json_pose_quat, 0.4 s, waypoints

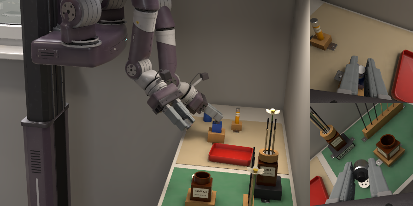R 431 -369 1050, 71 -33 -62, -53 -83 -16, 26. L 511 -7 946, 79 17 -59, 21 -98 -1, 15. Base. Camera 571 -1777 1596, -15 93 -33, 99 17 2
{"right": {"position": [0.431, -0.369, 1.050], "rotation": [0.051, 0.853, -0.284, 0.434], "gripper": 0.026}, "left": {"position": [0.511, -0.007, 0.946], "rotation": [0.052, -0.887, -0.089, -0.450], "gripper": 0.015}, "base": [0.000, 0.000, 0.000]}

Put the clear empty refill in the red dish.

{"right": {"gripper": 0.000}, "left": {"position": [0.510, -0.007, 0.961], "gripper": 0.009}}
